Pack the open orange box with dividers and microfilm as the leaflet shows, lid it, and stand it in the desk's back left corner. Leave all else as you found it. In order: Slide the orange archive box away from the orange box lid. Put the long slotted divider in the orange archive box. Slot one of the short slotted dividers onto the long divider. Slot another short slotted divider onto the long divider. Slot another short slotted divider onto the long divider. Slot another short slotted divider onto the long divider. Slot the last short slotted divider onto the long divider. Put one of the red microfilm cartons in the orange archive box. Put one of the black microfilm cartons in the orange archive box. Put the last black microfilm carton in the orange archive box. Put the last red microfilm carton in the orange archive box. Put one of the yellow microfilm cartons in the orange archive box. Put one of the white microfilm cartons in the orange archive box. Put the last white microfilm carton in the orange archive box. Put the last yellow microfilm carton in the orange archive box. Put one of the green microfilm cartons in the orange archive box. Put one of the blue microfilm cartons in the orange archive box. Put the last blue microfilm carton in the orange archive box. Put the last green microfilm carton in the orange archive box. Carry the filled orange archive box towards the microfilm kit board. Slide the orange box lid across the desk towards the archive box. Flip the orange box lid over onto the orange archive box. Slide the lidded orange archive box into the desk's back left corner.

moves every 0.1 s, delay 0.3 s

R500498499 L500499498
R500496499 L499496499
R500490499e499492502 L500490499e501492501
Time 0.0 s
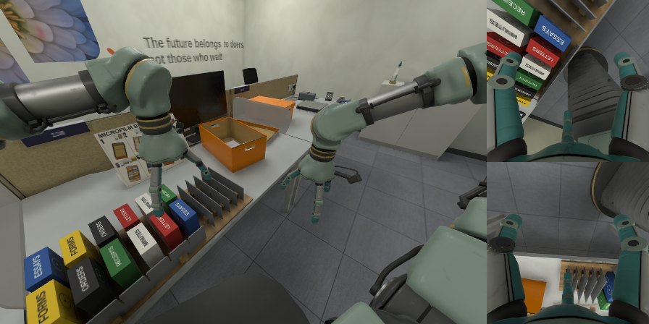C535 R548590340500600500409500458142t500418647i571541647m429541647e596495304 L455566328500600500591500542142t500582647i571459647m429459647e402518282 E475535

R499481498e498483502 L499481499e501483501
R499471498e498474501 L500472498e501474501
R499465498e498470500 L499466498e502469500
R500466498e499471501 L499467498e502470500
R500468499e499472502 L499468498e501471501
R500469499e499472503 L500469498e501472501
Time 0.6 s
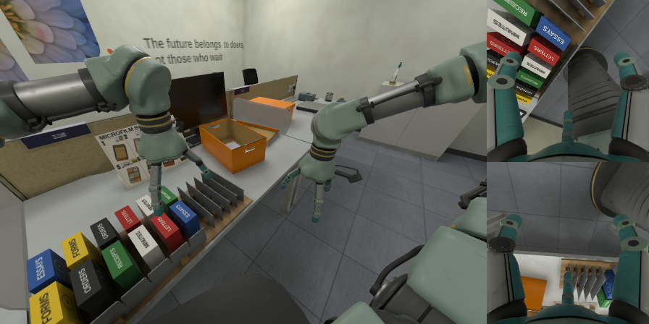C535 R548590340500600500409500458142t500418647i571541647m429541647e596495303 L454565328500600500591500542142t500582647i571459647m429459647e402517282 E475535

R500470499e498471503 L500469499e501472501
R499470499e498472503 L500470499e501472501
R499475498e498474505 L500475498e500475502
R499482498e499481506 L500483498e499483502
hold
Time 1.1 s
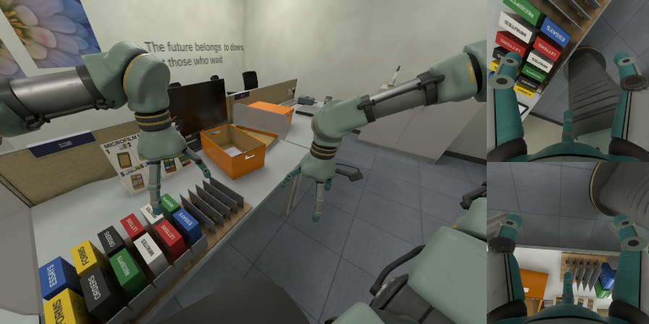C535 R548588340500600499409500458142t500418647i571541647m429541647e596494303 L454564328500600500591500542142t500582647i571459647m429459647e402516282 E475535

hold
R500498499
hold
L499498498
hold
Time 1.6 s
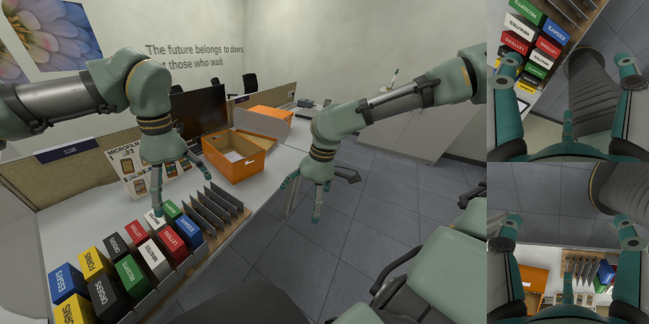C535 R548590340500600499409500458142t500418647i571541647m429541647e596495304 L455566328500600500591500542142t500582647i571459647m429459647e402518282 E475535

E501501
E512514
E533538
E554562
E561570
E548555
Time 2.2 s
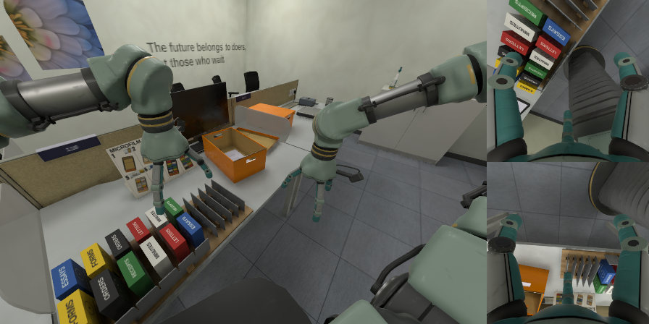C536 R550590339500600499408500460142t500418647i571541647m429541647e598495302 L456565329500600500592500540142t500582647i571459647m429459647e403517284 E476536

hold
hold
hold
hold
hold
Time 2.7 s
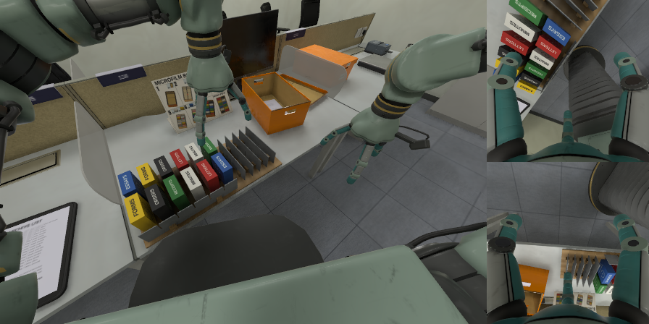C552 R574585328500600500402500482142t500418647i571541647m429541647e612490280 L481561340500600500598500518142t500582647i571459647m429459647e418512309 E490552

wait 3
R500499500501500500500
R501499502502499500500
R502498505504499500500
R504498509506498500500
R505498512508497500500e502502499
R506498515509496500500
R507497518511496499500
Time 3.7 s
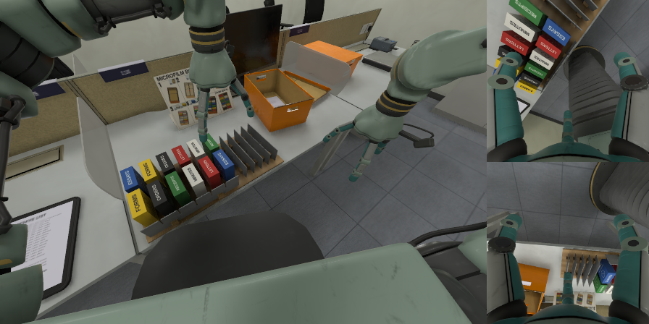C552 R575585328500600501402500482142t500418647i571541647m429541647e613490280 L481560340500600500599500517142t500582647i571459647m429459647e419512310 E490552

R507496520513495499500e505504496
R508494523514494499500e507505495
R509493525516493500500e508506494
R509491527517492499500e509508494
R510490529519491499500e510509493
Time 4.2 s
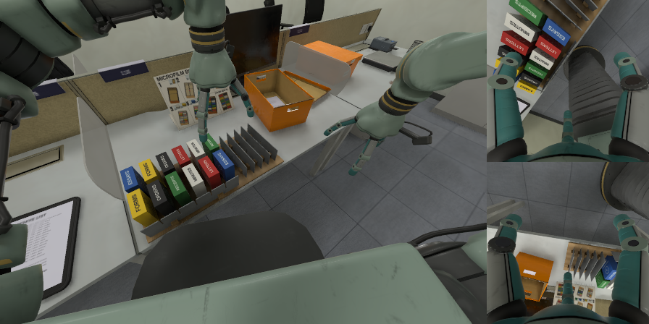C552 R578584335500599513402503478142t500418647i571541647m429541647e615491278 L481560340500600500599500517142t500582647i571459647m429459647e419512310 E490552

R509488531520490499500e511510492
R508486532521489499500e511511492
R507484532522487498500e512512492
R506481531523486497500e512512491
R504479530524484497500e513514491
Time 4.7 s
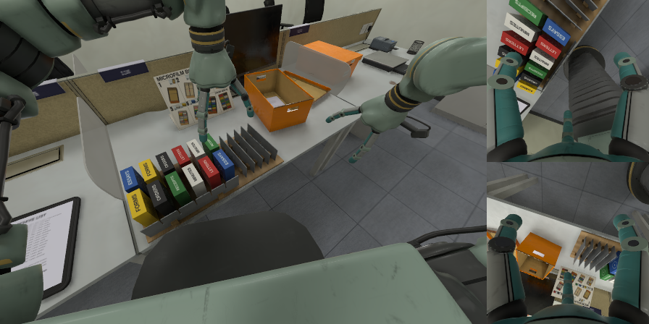C552 R581582347498594534405509469142t500418647i571541647m429541647e618494274 L481560340500600500599500517142t500582647i571459647m429459647e419512310 E490552

R502477528525483497500e513515491
R500476526525482496500e514517491
R497475524525481495500e514518492
R494474521525479494500e514519492
R491475517525478493500e513520492
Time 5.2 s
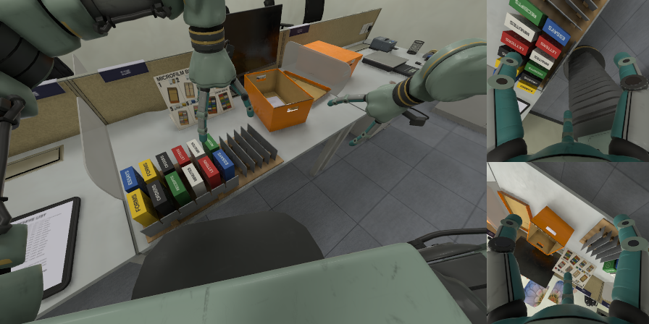C552 R584575360491580560413523457142t500418647i571541647m429541647e623498270 L481560340500600500599500517142t500582647i571459647m429459647e419512310 E490552

R489475513525477493500e513522493
R486476508525476492500e513523493
R483478504525474491500e513524494
R480479499524473490500e513524494
R478481493523473491500e511523494
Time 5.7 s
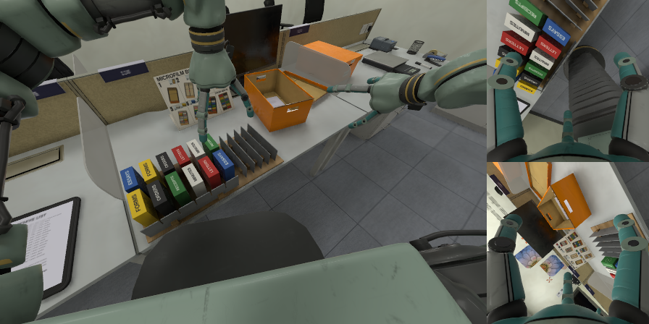C552 R581565369477558578429545446142t500418647i571541647m429541647e628505266 L481560340500600500599500517142t500582647i571459647m429459647e418512310 E490552

R477482488521473492500
R476484482518472494500
R476486476515471494500e508516492
R477489471512471493500e507515493
R480495467510471491500e507515492
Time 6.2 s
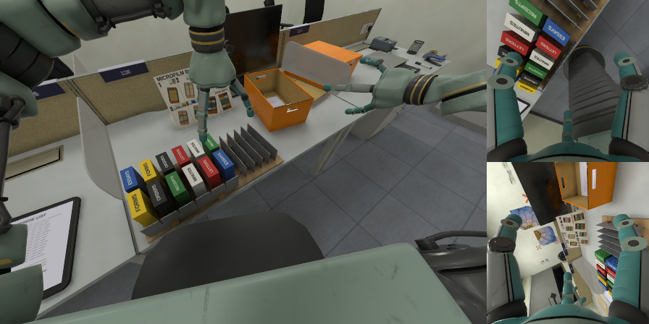C552 R574557370455537581455570444142t500418647i571541647m429541647e632513263 L481560340500600500599500517142t500582647i571459647m429459647e418512310 E490552

R484504464507472489500e506515494
R489512462505472486500e506515494
R495518462502473484500e505514496
R501524462500475482500e505516496
R507530463498477481500e505516497
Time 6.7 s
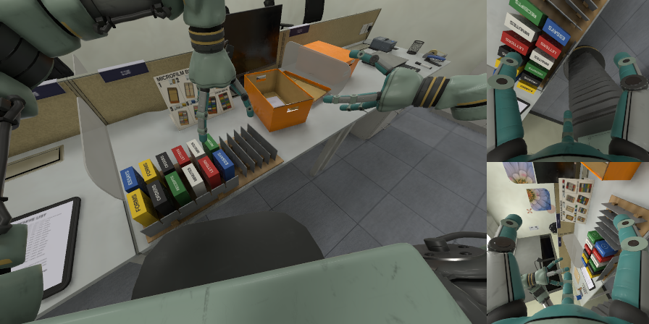C552 R565554359430530565484582445142t500418647i571541647m429541647e635518259 L481560340500600500599500517142t500582647i571459647m429459647e418512310 E490552

R513534465496480479500e505517497
R519536467494482478500e504515499
R525538470493485477500e504515499
R530538472492487476500e503514501
R534537476491490475500e503515502
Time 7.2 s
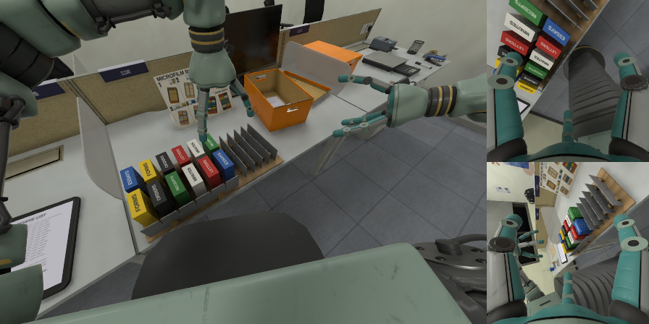C552 R565563345421546540521582446142t500418647i571541647m429541647e637524256 L481560340500600500599500517142t500582647i571459647m429459647e418512310 E490552

R537535478490492475500e503515503
R540532481490495475500e503516503
R542528483490497476500e502513504
R543525485490499476500e502513504
R542522487490501477500e502512504
